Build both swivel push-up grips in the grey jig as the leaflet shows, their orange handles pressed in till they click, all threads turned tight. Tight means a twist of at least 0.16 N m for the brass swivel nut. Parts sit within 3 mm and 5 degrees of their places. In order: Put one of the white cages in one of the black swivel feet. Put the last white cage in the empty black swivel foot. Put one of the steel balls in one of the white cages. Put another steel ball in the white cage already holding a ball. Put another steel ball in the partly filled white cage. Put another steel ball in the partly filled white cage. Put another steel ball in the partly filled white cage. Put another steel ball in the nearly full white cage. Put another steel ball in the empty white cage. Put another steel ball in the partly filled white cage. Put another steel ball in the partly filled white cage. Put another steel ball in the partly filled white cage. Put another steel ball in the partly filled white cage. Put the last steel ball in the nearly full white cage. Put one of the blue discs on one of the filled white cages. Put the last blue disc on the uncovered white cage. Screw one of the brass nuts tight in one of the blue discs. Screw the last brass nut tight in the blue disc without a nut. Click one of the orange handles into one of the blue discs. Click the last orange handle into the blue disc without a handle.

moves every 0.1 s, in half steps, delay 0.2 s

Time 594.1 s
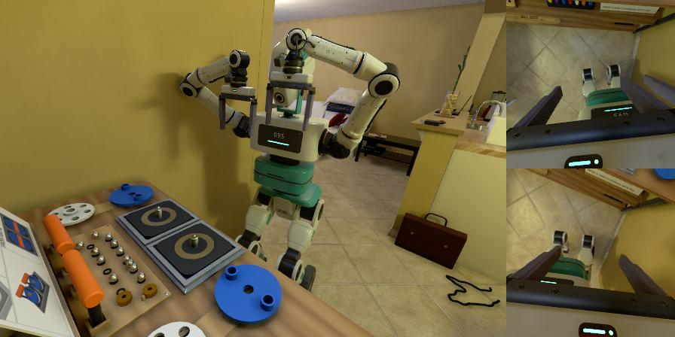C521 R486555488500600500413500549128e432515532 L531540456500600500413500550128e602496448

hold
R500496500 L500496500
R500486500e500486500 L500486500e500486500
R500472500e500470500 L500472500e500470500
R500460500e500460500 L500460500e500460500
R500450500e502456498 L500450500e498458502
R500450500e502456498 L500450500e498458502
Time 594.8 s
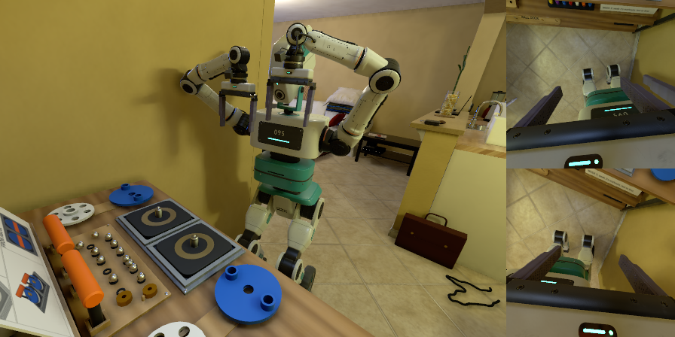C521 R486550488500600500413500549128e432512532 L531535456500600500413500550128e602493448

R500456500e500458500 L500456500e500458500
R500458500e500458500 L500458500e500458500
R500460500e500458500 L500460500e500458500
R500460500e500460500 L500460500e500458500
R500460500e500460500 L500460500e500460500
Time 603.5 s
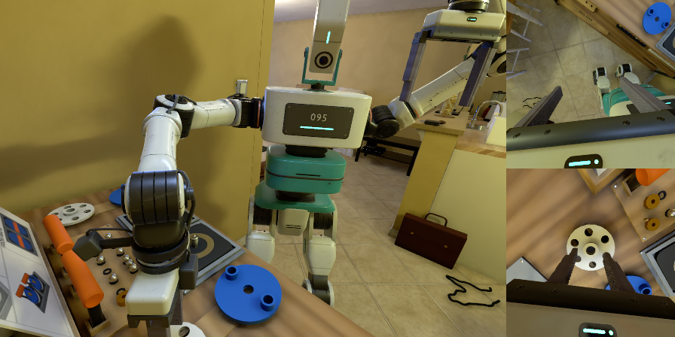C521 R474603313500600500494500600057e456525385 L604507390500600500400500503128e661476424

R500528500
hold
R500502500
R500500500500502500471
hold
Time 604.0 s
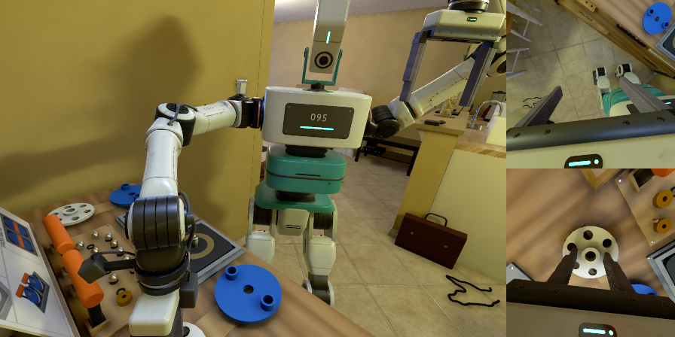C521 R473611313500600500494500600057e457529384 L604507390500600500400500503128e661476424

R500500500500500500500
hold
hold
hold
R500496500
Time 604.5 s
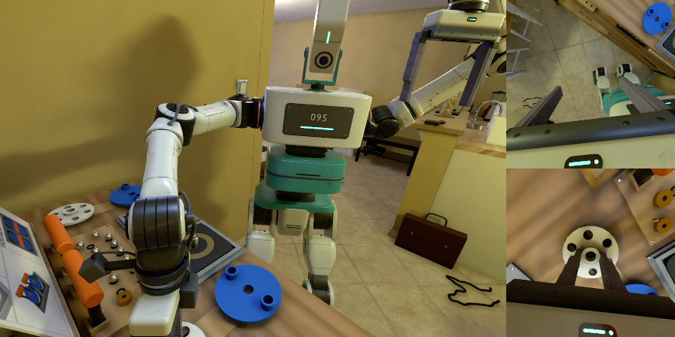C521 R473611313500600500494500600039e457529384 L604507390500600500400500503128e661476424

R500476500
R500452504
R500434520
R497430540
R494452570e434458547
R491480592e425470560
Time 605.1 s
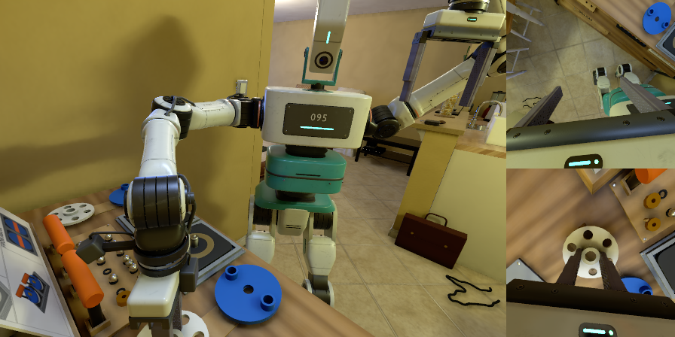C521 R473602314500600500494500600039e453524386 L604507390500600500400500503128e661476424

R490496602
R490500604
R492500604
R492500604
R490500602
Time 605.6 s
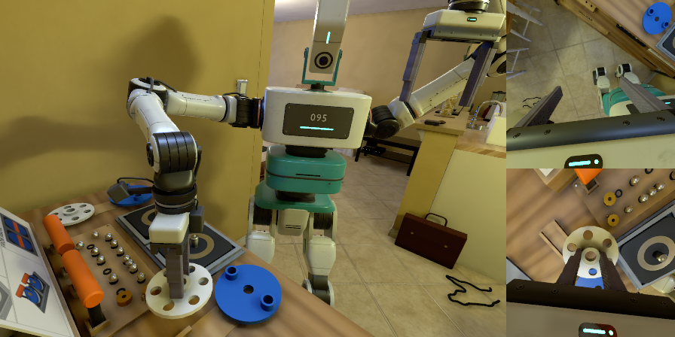C521 R471596338500600499494501600039e434517403 L604507390500600500400500503128e661476423

R490502602e458508570
R491502598e461508572
R491502592e468512569
R493502578
R494502566
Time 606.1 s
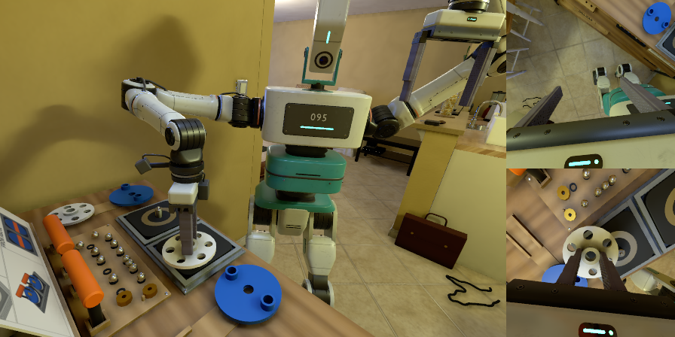C521 R469596365500600499494501600039e420519423 L604507390500600500400500503128e661476423

R496504550
R496506534
R498506518
hold
hold
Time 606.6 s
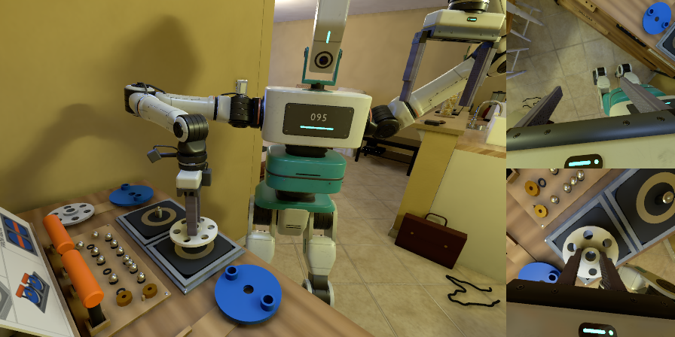C521 R467597381500600499494501600039e416523436 L604507390500600500400500503128e661476423

hold
R498516500
R498532500
R498538500
R500538498
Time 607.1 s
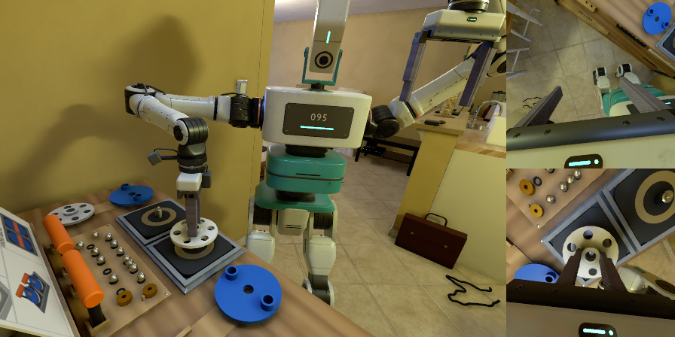C521 R467600382500600500494500600039e416524436 L604507390500600500400500503128e661476424

R500534498
R500528500
hold
R500504500
R500500500
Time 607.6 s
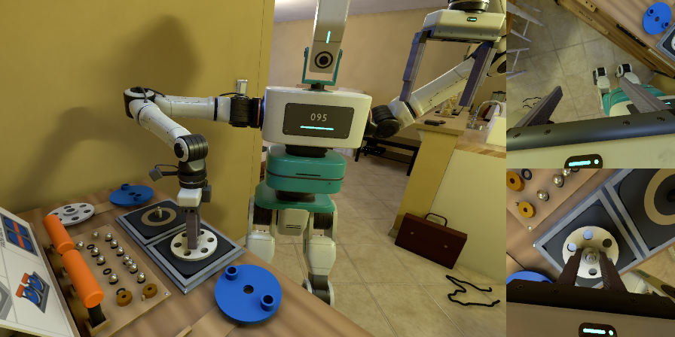C521 R467609382500600500494500600039e416525435 L604507390500600500400500503128e661476424

hold
R500500500500500500515
hold
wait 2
R500496500
R498474500
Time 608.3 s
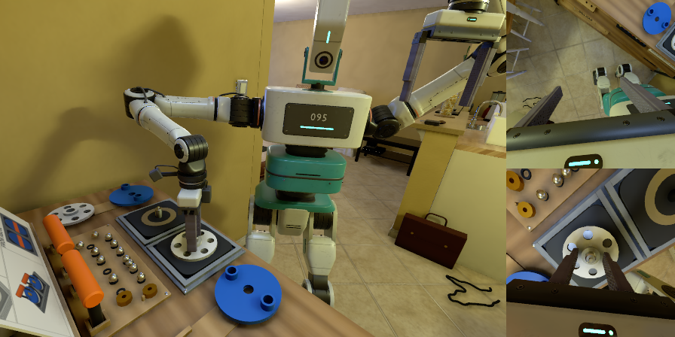C521 R467609382500600500494500600054e416526435 L604507390500600500400500503128e661476424

R494452501
R469448510
R437454519500500500503
R412474526
R402492529
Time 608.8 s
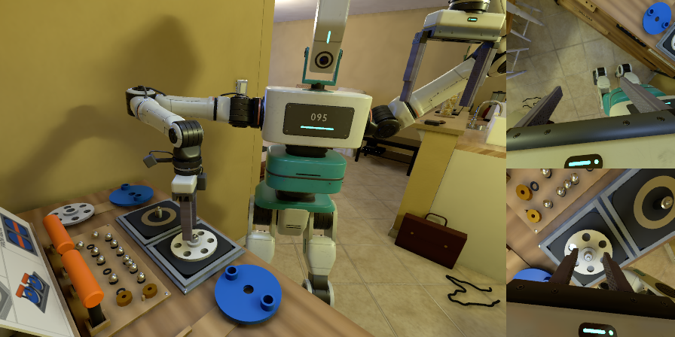C521 R462599383500600500494500600054e415525439 L605507390500600500400500503128e661476424

R398500530
R398502530e506532569
R398500530e509536559
R398500530
R398502530
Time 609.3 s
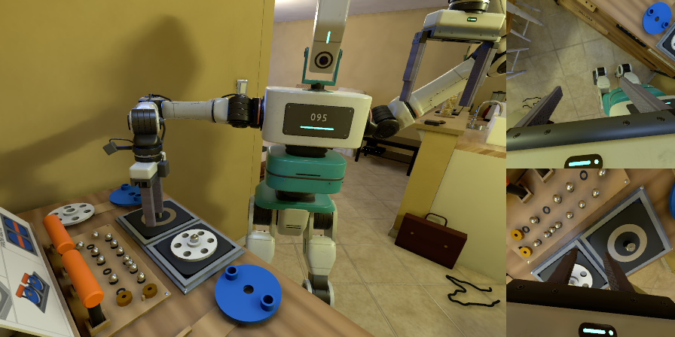C521 R435597391501600499494501600057e414533462 L604507390500600500400500503128e661476423

R398502530
R396500528
R396500528e504508515
R398500528e503506510
R398498528e500504500
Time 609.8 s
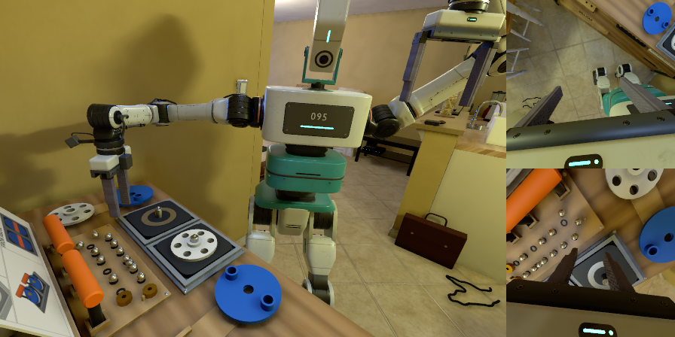C521 R407597399501600500494500600057e416538473 L604507390500600500400500503128e661475424

R396498528
R398500528
R402502527
R407500523
R419506521
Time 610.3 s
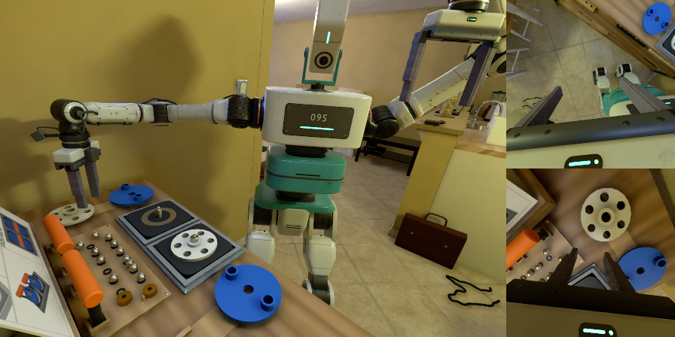C521 R379597408501600500494500600057e416538473 L604507390500600500400500503128e661476424

R434512514e495494473
R457520509
R475524503
R490518499
R496506498
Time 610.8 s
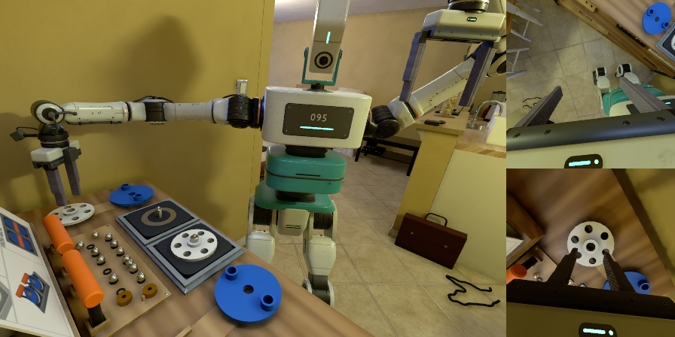C521 R362600413501600500494500600057e415536467 L604507390500600500400500503128e661476424

hold
hold
R500514498
R498526498
R498532498
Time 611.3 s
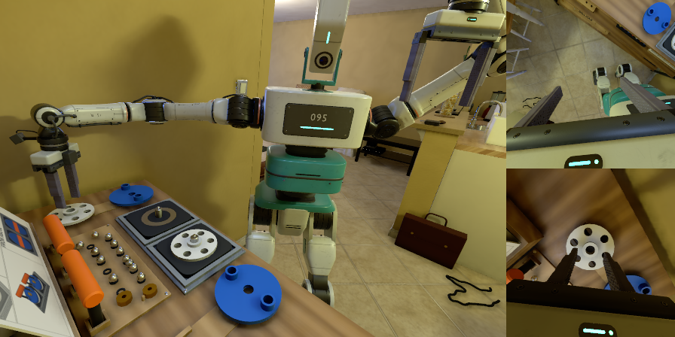C521 R361602413500600500494500600057e415535466 L604507390500600500400500503128e661476424

R498532500
R500528500
R500520500
R500510500
hold
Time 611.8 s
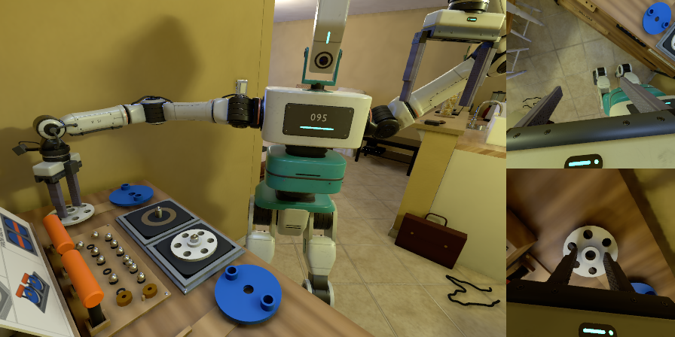C521 R361610412500600500494500600057e414535465 L604507390500600500400500503128e661476424

hold
R500500500500500500471
hold
hold
hold
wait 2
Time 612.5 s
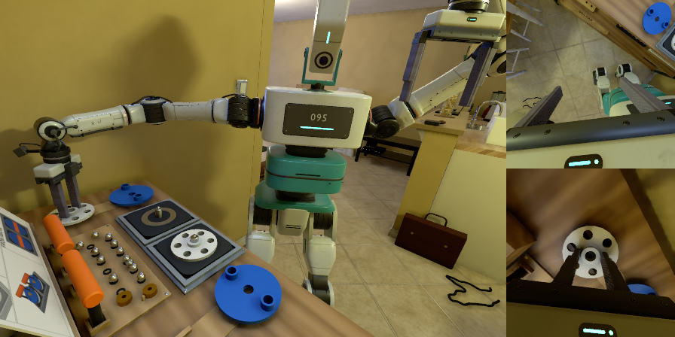C521 R361611412500600500494500600039e414535465 L604507390500600500400500503128e661476424

R500488500
R500464500
R512444499
R532432500e505516523
R558442503e508522535
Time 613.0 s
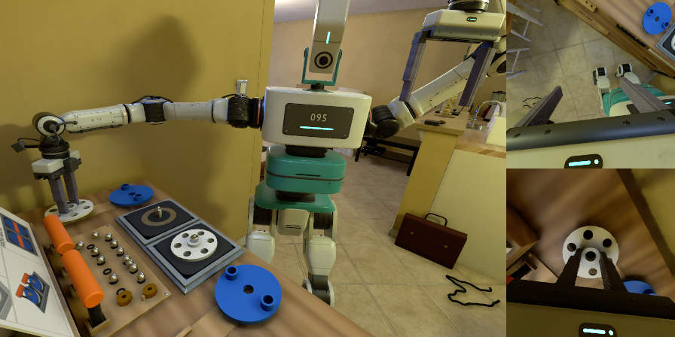C521 R361606412500600500494500600039e414535466 L604507390500600500400500503128e661476424

R582468501
R596490503
R602498502e519522548
R604502502
R604502502e514502536
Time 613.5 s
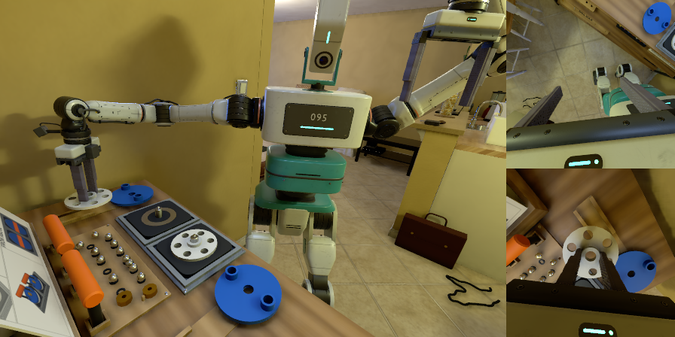C521 R381596413498600500495500600039e417540477 L604507390500600500400500503128e661476423

R606502504
R606502502
R600502502e507488523
R597502501
R588502502
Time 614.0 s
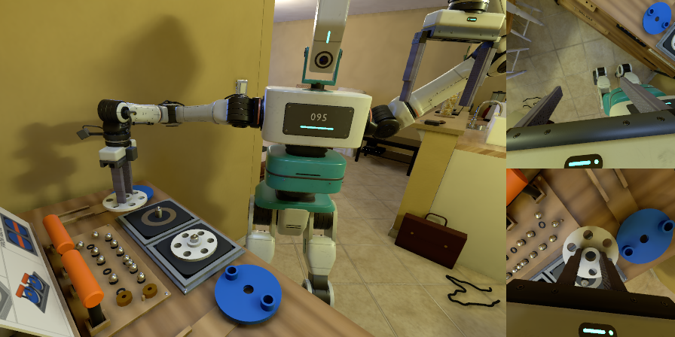C521 R409596413498600500495500600039e421541486 L604507390500600500400500503128e661476423

R576500503
R560502501
R544506501
R528508501
hold
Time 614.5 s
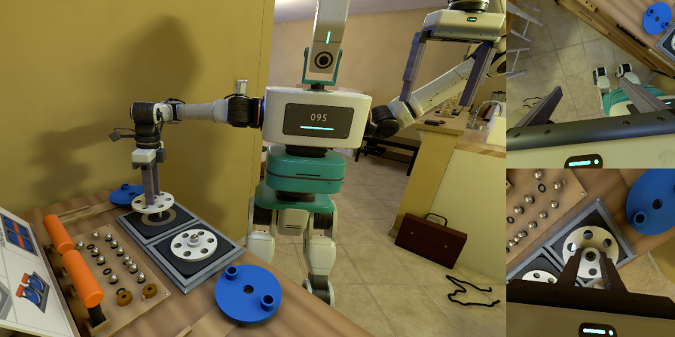C521 R429596414499600500495500600039e422539488 L604507390500600500400500503128e661476423

hold
hold
R500516500e502508502
R498532500
R498538500
R500538502
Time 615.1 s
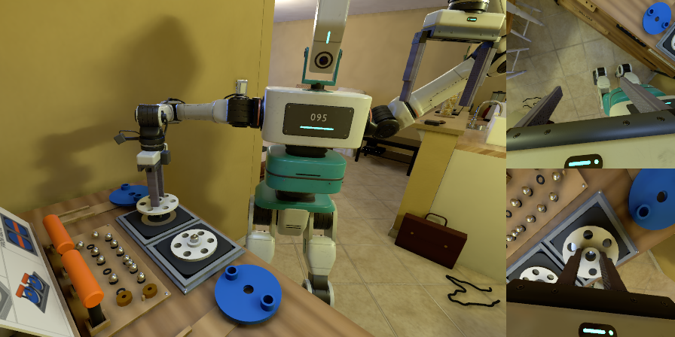C521 R431599414500600500494500600039e422539488 L604507390500600500400500503128e661476424

R500532502
R500526500
R500514500
R500504500
hold
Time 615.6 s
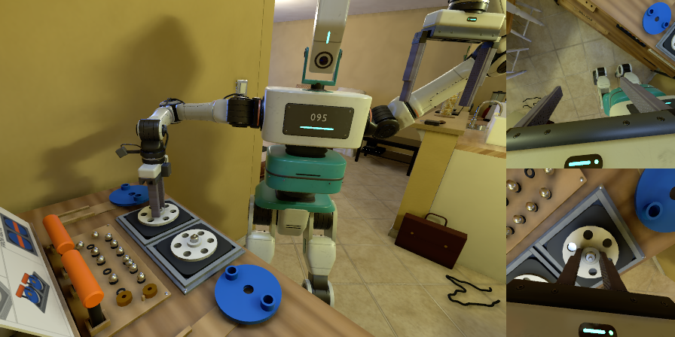C521 R431608414500600500494500600039e422538489 L604507390500600500400500503128e661476424

hold
R500500500500500500515
hold
hold
hold
R500486498
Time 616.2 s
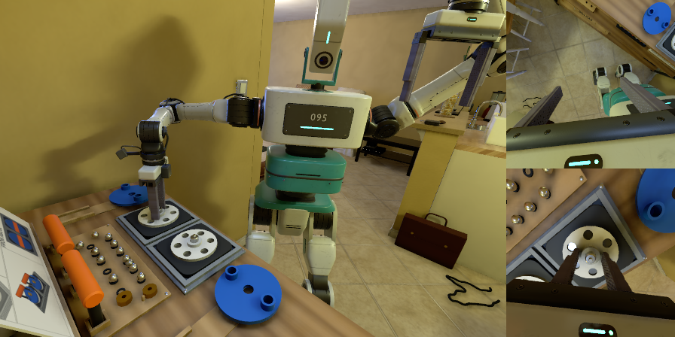C521 R431609414500600500494500600054e422538489 L604507390500600500400500503128e661476424

R500462496e499506494
R495454473500502500500e487504470
R485464440500506500500e471488434
R476480415502508500475e464478411
R475496402502508500500e467474402
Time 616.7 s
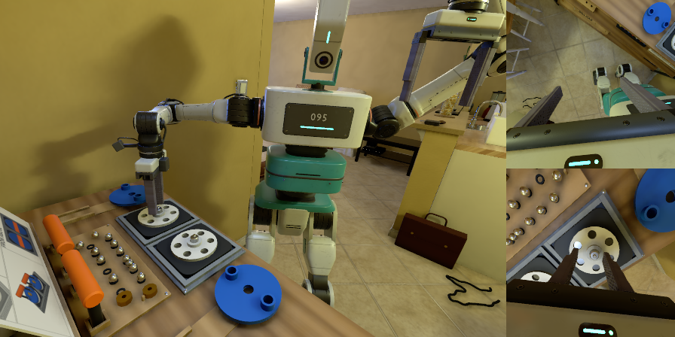C521 R430601410500600500496500600054e421539486 L605507390500600500400500503128e661476424

R473504400500510500500 Le499496506
R475506402498510500500
R476508413498506502500
R480512427498506502500
R484516444
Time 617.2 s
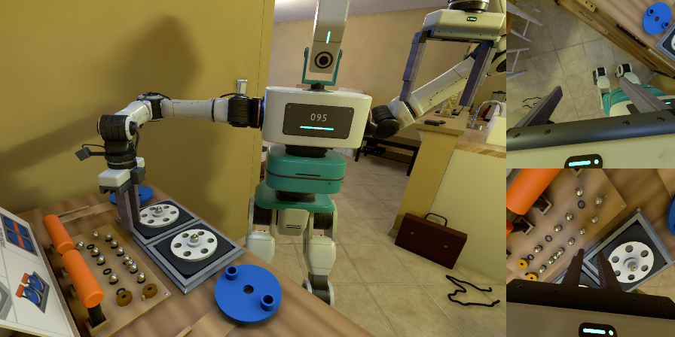C521 R423601384501600501504499600029e414531460 L604507390500600500400500503128e661475424

R490522465498504502500
R494520483
hold
R500502500
hold
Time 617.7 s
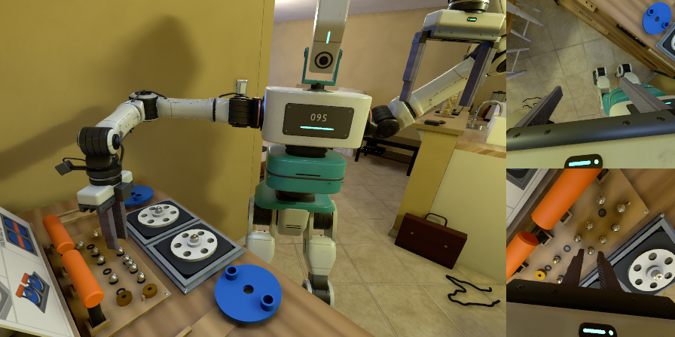C521 R420605373500600501508499600029e414529447 L604507390500600500400500503128e661475424

hold
R502518500
R502534500
R502538502
R500530500
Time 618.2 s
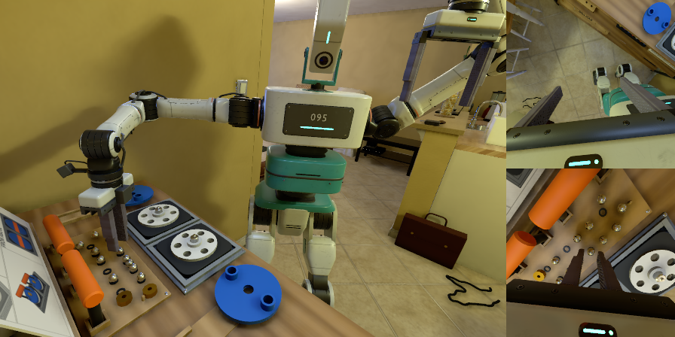C521 R420608373500600500507500600029e414529447 L604507390500600500400500503128e661475424

R500516500
hold
R500500500
R500500500500498498484
hold
R500500500500500500500
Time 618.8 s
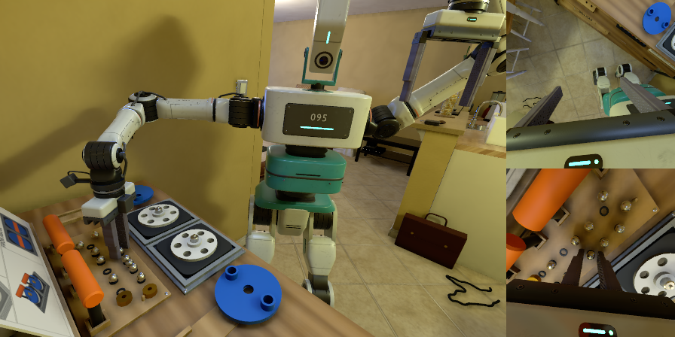C521 R420613373500600500507500600029e414530446 L604507390500600500400500503128e661475424

hold
hold
hold
R500496500498500500494
R502476500
R510456499500502500500
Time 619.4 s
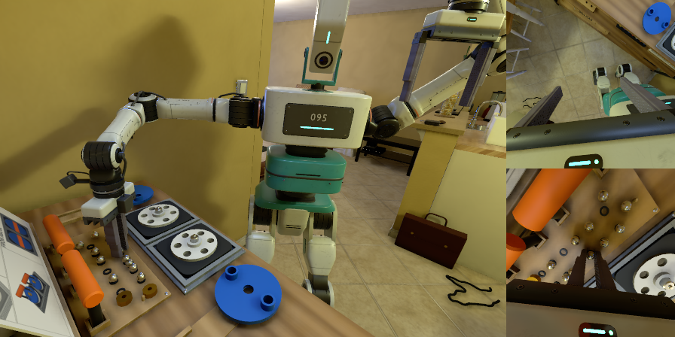C521 R421613373500600500507500600017e414530446 L604507390500600500400500503128e661475424

R536450500502504500500
R564458501502506500500
R586474502500506500500
R598490503500506500500
R602496504500506498500e504486466 Le500500500
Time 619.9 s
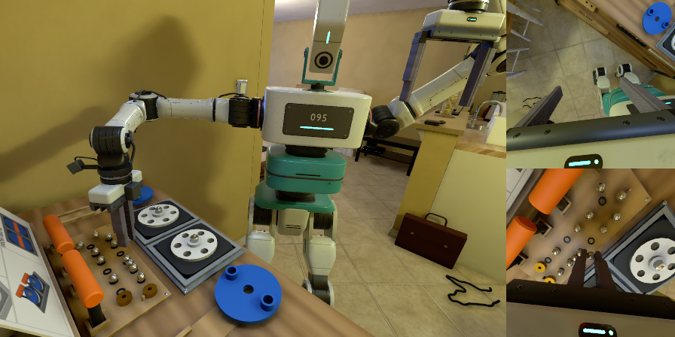C521 R428603373500600500510500600017e414529447 L604507390500600500400500503128e661475424

R600498504500506498500
R600496502500506498500
R600500504502506498500
R592500503500506498500
R580502501500506498500
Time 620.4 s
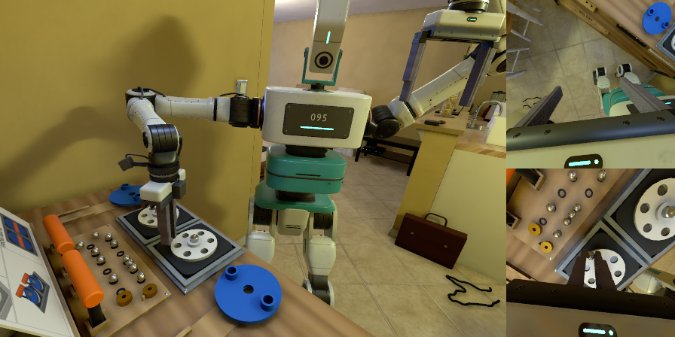C521 R455602374500600500515500599017e415526437 L604507390500600500400500503128e661475424

R560514501
R538530500500502500500
R518534500
R506526501
R502514500
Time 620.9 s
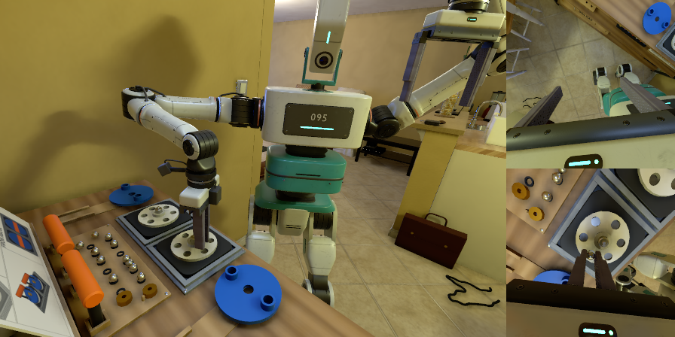C521 R475605375500600500520500598017e420525424 L604507390500600500400500503128e661475424

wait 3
R498500500500500500511
hold
R500500500
hold
hold
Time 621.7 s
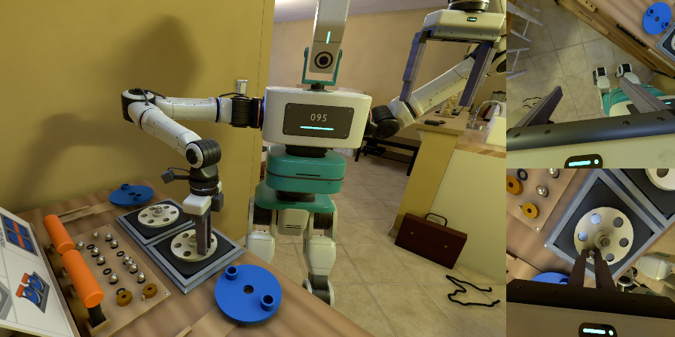C521 R475609375500600500520500598017e420526423 L604507390500600500400500503128e661475424

hold
R498488500
R496466500500502500500e497486508
R478454495500506500500e492484521
R451460490500514500500e486492537
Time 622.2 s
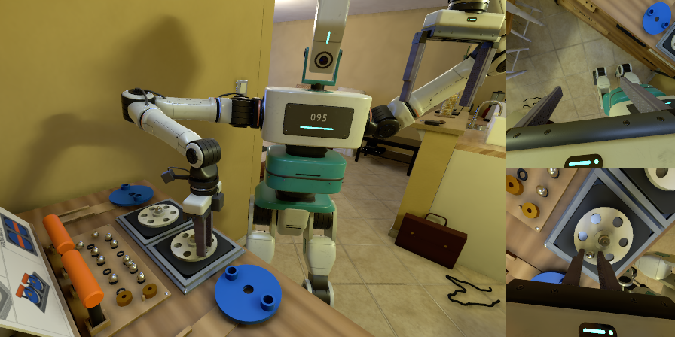C521 R475608375500600500520500598028e420526423 L604507390500600500400500503128e661475424

R423476487500520498500e485502547
R409492485500522500500
R403504485500522500500
R403506483502522500500
R405506483502522502500
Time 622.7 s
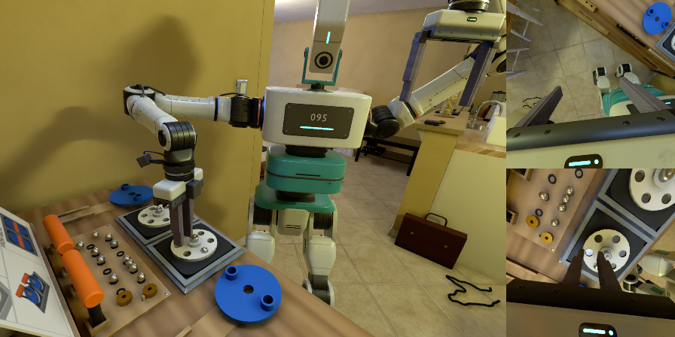C521 R460599372501600500533500594028e416524433 L604507390500600500400500503128e661475424

R411506486500520502500
R421508487498518502500
R435510488498516502500
R451514490500512502500
R470520495
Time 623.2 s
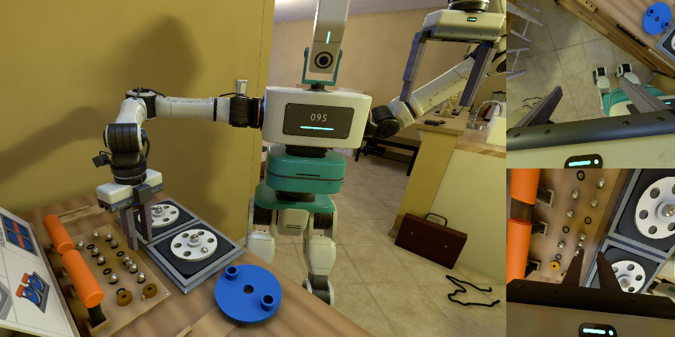C521 R435601368501600500551499586028e415527440 L604507390500600500400500503128e661475424

R486520498500504500500
R494510499
R498502500
hold
hold
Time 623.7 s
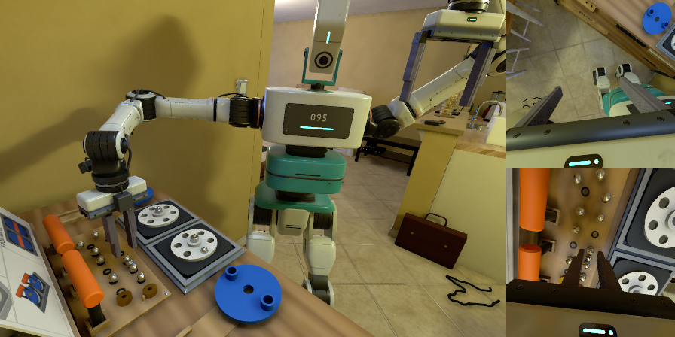C521 R428605367501600500556499583028e415528440 L604507390500600500400500503128e661475424

R502518500500500502500
R502534500
R500538500500498502500
R500530498
R500516500
R500504500
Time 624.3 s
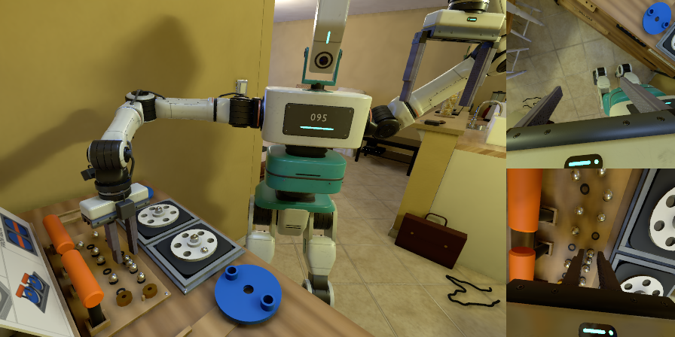C521 R428611366500600500556500583028e415528439 L604507390500600500400500503128e661475424

hold
R500500500500500500485
hold
hold
hold
hold
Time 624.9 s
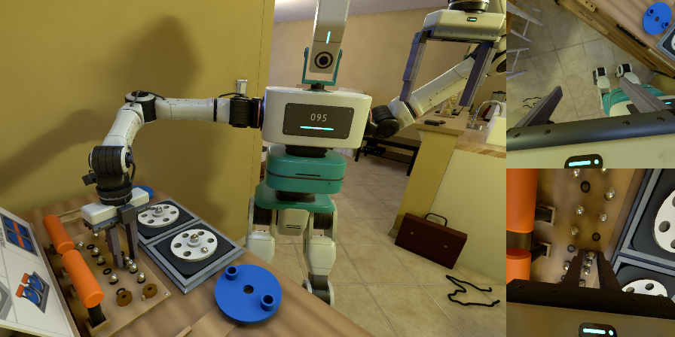C521 R428613366499600500556500583028e415529438 L604507390500600500400500503128e661475424

hold
R500496500
R504474502500500500494
R511452507500498500500
R537448526500494500500
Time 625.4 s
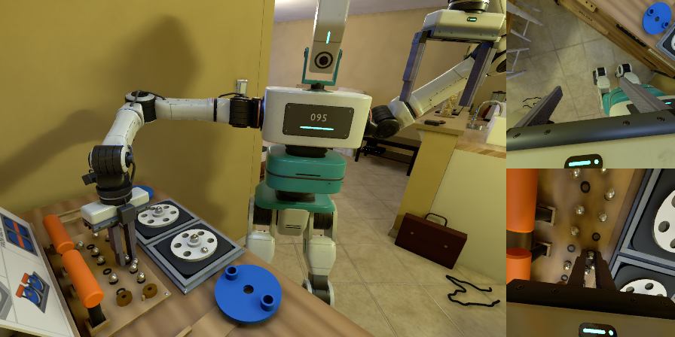C521 R428612367499600500556500583017e415529439 L604507390500600500400500503128e661475424

R563460546500492500500
R578476557500490500500
R585492564502490498500
R585498562502492498500
R576502557502492498500
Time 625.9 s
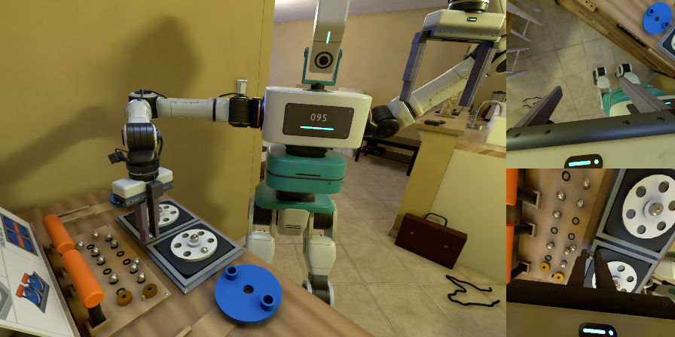C521 R442602377499600499550502587017e414528446 L604507390500600500400500503128e661475424

R559516545502494498500
R543528531502496498500
R524534515
R507530505
R500516502
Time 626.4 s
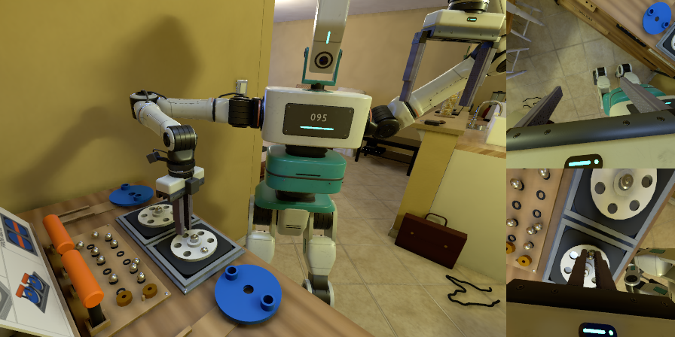C521 R459606389499600500545500589017e414529448 L604507390500600500400500503128e661475424

R500504500
hold
hold
R500500500500500500511
hold
hold
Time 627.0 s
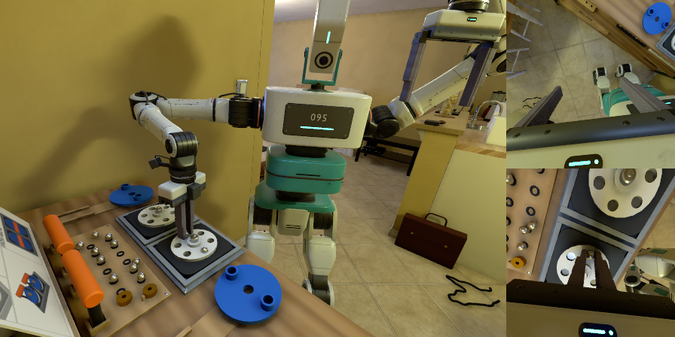C521 R459609389500600500545500589017e414530448 L604507390500600500400500503128e661475424

hold
R500496500
R498478500
R493458493500502500500
R473456473500508500500
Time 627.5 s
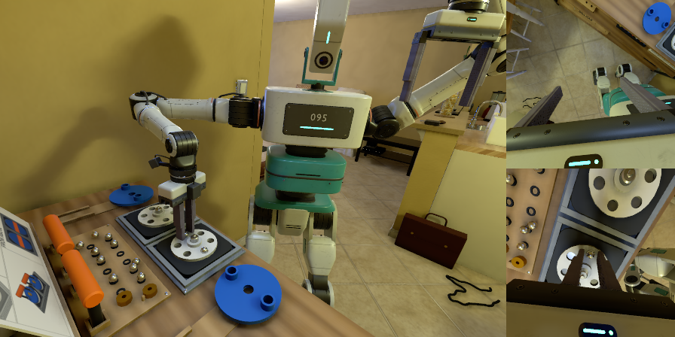C521 R459608389500600500545500589028e414530448 L604507390500600500400500503128e661475424

R451468454500514500500
R436486440500516500500
R431500434500518500500e503488472 Le500500500
R433506434500518500500
R437506438498516502500
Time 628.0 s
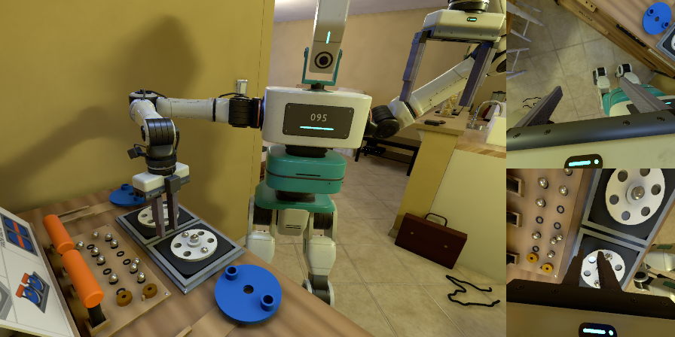C521 R448600378500600500554500584028e414529446 L604507390500600500400500503128e661475424

R445510449498514502500
R456514459498512502500
R471520472500508502500
R484524484
R493516493
